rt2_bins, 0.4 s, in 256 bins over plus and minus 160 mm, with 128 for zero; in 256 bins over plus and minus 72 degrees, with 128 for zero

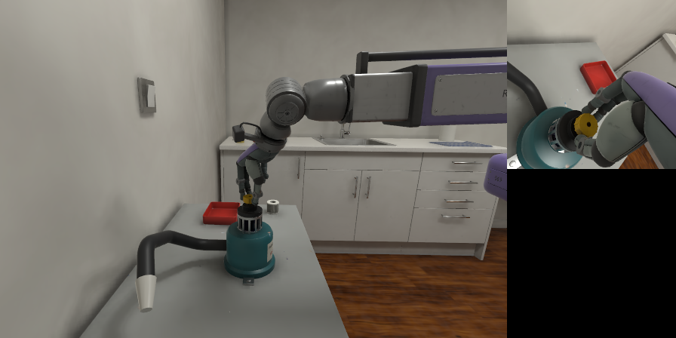R 670 50 169, -4 4 -100, 66 -75 -5, 26, tips 15 26 122, 24 67 123, 6 66 123, -8 31 78, -18 32 70. Base. Camera 548 565 361, 21 -95 -23, -98 -22 1

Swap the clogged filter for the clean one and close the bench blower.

0 128 129 128 128 129 169 235 129 137 125 128 122 127 127 123 126 128 127 123 129 127 123 128 128 128
